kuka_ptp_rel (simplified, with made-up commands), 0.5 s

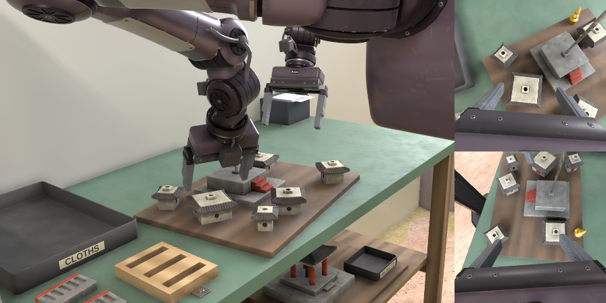R joints 98 40 -112 78 -66 39 17, 524 -168 947, -21 46 -86, 91 42 0, 110. L joints 99 43 -118 125 -51 -33 144, 456 104 910, 47 -16 -87, -32 -95 0, 99. Torso joints 745. Base. Camera -252 654 1249, 74 -60 -31, -64 -76 -5

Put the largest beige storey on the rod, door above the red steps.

R: PTP_REL {A1 -0.01, A2 -0.06, A3 -0.01, A4 -0.08, A5 0.00, A6 0.02, A7 -0.01}
L: PTP_REL {A1 -1.32, A2 0.77, A3 -0.92, A4 -1.10, A5 2.55, A6 -0.49, A7 -3.34}
